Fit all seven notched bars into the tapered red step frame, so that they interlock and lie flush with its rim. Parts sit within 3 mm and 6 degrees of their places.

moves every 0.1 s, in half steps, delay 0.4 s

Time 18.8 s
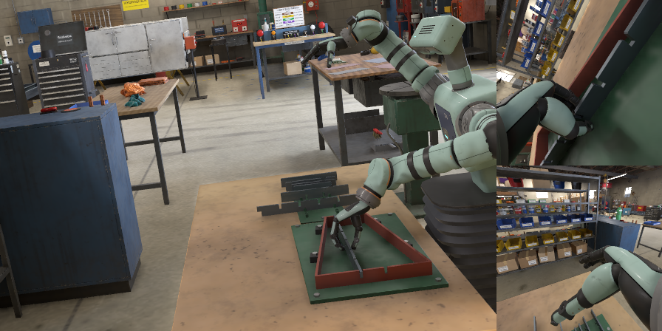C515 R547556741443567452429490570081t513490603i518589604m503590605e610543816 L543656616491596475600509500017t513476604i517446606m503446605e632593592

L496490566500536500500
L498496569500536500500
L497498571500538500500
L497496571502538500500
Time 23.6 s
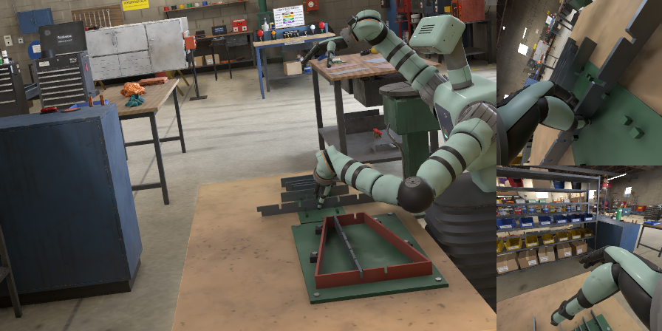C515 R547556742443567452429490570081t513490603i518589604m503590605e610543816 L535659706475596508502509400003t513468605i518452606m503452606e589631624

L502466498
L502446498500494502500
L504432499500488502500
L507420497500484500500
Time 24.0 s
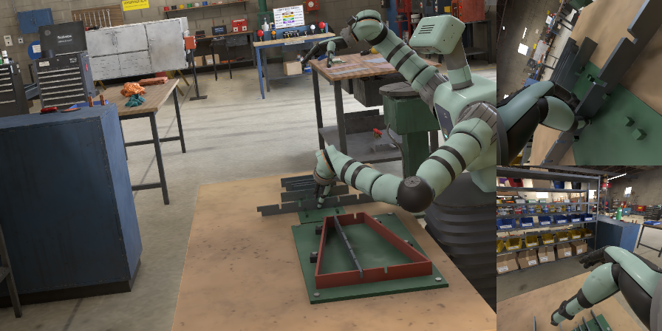C515 R547556742443567452429490570081t513490603i518589604m503590605e610543816 L535659707475596508502509400001t514468605i520455606m503454606e589631625

L506422489500478500500
L508442467500470500500
L512464445500466500500
L516480434500464500500
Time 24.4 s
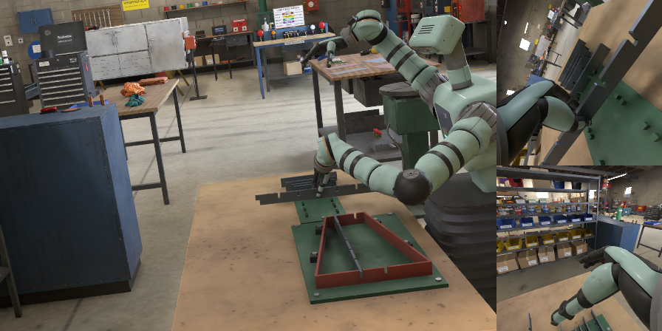C515 R547556741443567452429490570081t513490603i518589604m503590605e610543816 L535648706474596506507509401001t513468605i515455605m504455605e588626623

L517492430500462500500
L515494432500462500500e545488455
L515494432500462500500t500483493i502512495m500504498
L514494433500462500500
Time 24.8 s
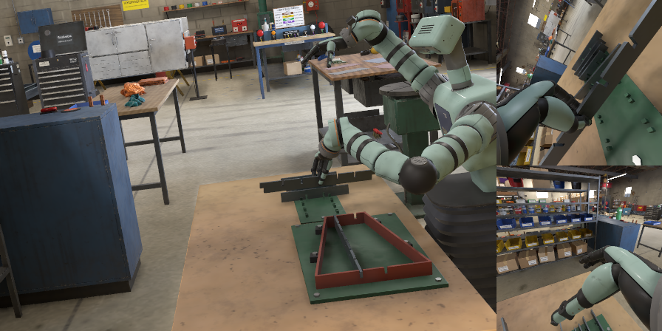C515 R547556742443567452429490570081t513490603i518589604m503590605e610543816 L536638697473596500530509405001t514468604i515455605m504455605e590617616

L514494433498462500500
L515494432498462498500
L515494432500462498500i497510496
L514494433500462500500
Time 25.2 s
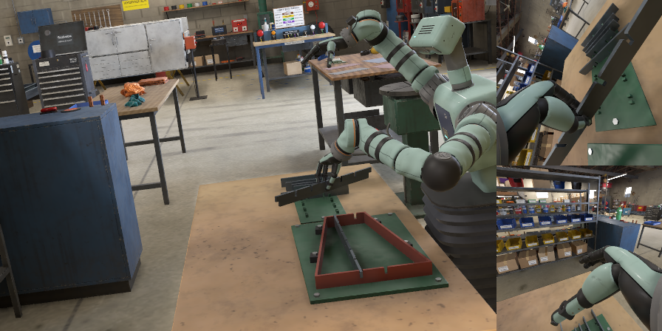C515 R547556741443567452429490570081t513490603i518589604m503590605e610543816 L539638681473596493556510418001t514468605i518455606m504455605e601613606

L514494433498462500500
L515494432498462500500
L515494432498460500500
L515494432498460500500i500512495m500506497
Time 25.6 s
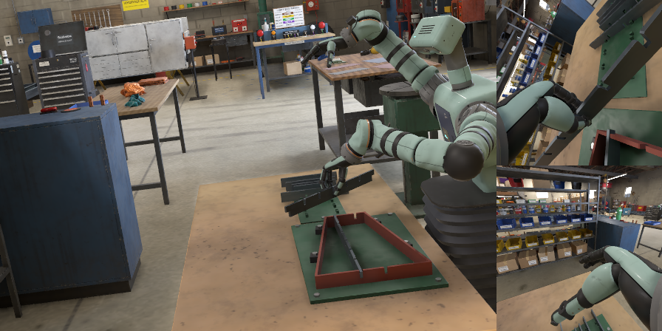C515 R547556741443567452429490570081t513490603i518589604m503590605e610543816 L542638665477596486578509438001t513468604i518456605m503453605e612605598

L515494432500462500500
L515492432500466500500
L515492432498468500500
L515494432498472500500
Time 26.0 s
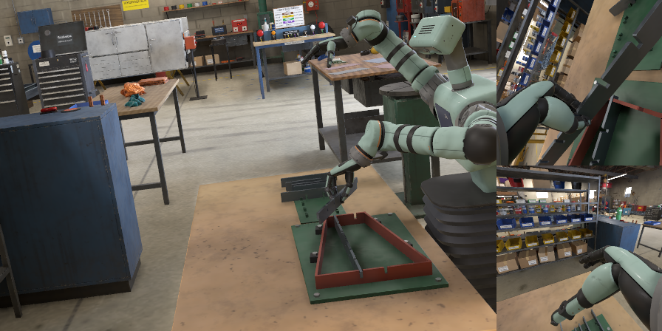C515 R547556741443567452429490570081t513490603i518589604m503590605e610543816 L545638650483596479593509463001t512468604i517455606m503454605e622596595

L515494432500478500500
L515498432500484500500
L516502436498488500500
L513508450498490500500
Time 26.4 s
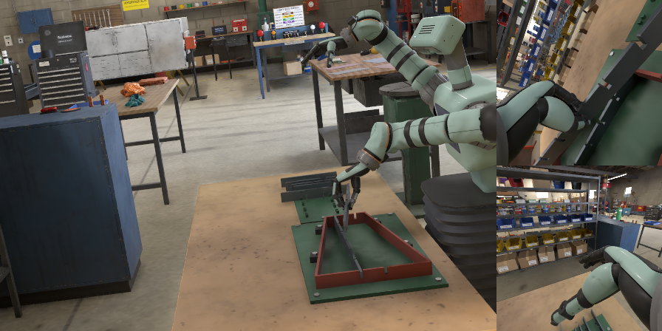C515 R547556741443567452429490570081t513490603i518589604m503590605e610543816 L547638634489596476599509488001t513468604i519455606m503454605e631584594

L511512463
L505506483
L503496496
L504492503
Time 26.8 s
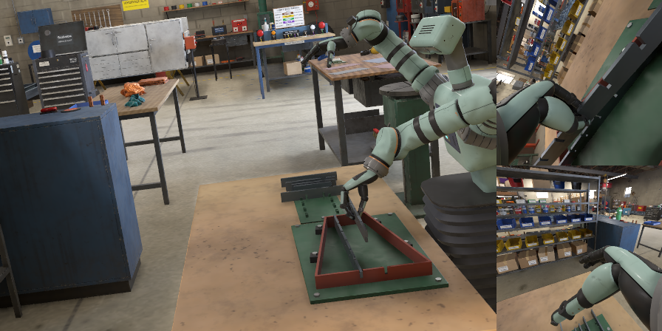C515 R547556741443567452429490570081t513490603i518589604m503590605e610543816 L550640619492596474600509500001t513468604i519455606m503454605e638571598

Lt502483494
hold
hold
L502498500500498500500
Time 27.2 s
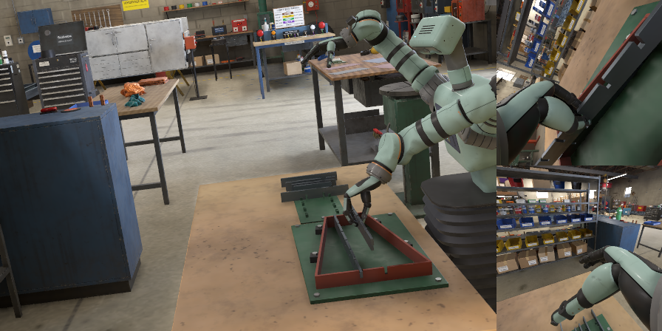C515 R547556741443567452429490570081t513490603i518589604m503590605e610543816 L551642615492596474600508501001t513468604i519455606m503454605e639569599

L502504500
L502508502500498502500
L502508502500496502500
L502508500500496500500
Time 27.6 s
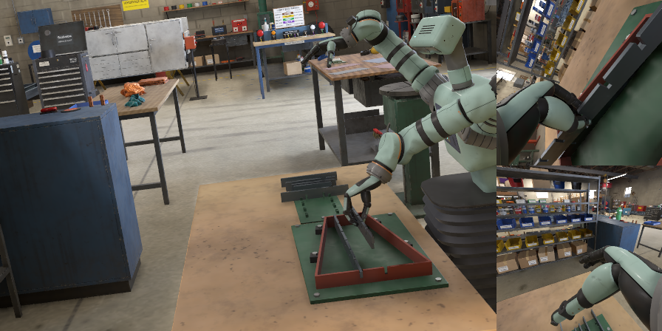C515 R547556741443567452429490570081t513490603i518589604m503590605e610543816 L551642616492596474600508501001t513468605i519455606m503454605e639569599

L502506500
L504508503
L504510503
L503510507
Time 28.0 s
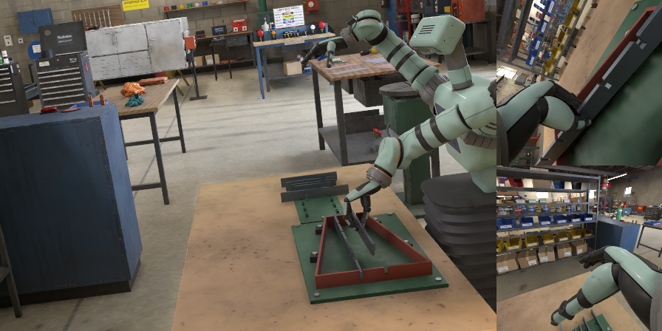C515 R547556741443567452429490570081t513490603i518589604m503590605e610543816 L550645615492596474600509504001t513468605i519455606m503454605e638571598

L502508509
L503508507
L504508503
L506506503
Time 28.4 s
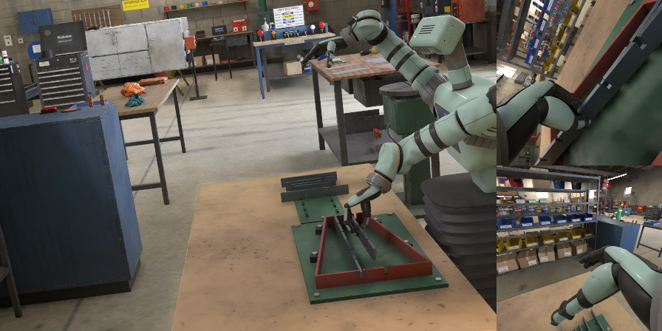C515 R547556741443567452429490570081t513490603i518589604m503590605e610543816 L550649615493596474600509504001t513468605i519455606m503454605e636574597

L508504503
L512500502
L516496503
L518498503500498500500
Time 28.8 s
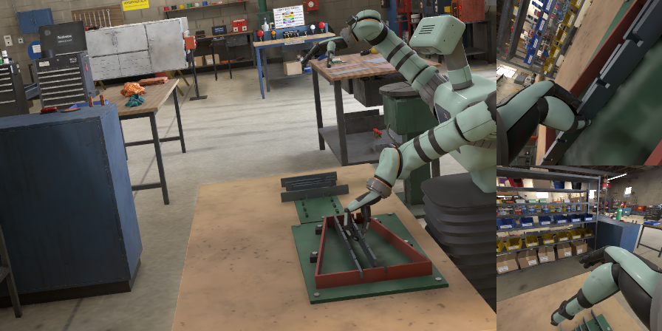C515 R547556741443567452429490570081t513490603i518589604m503590605e610543816 L550652616493596474600509504001t513468605i519455606m503454605e635577596

L518498501
L518498501
L518500503
L514498503
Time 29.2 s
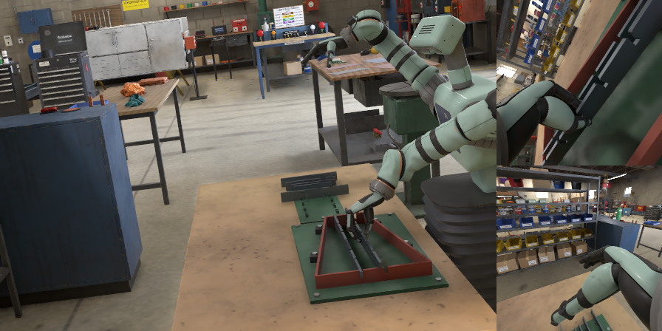C515 R547556741443567452429490570081t513490603i518589604m503590605e610543816 L552653616493596474600509504001t513468605i519455606m503454605e636576596

L512500502
L512502502
L511500504
L508500503i498513494m501507496
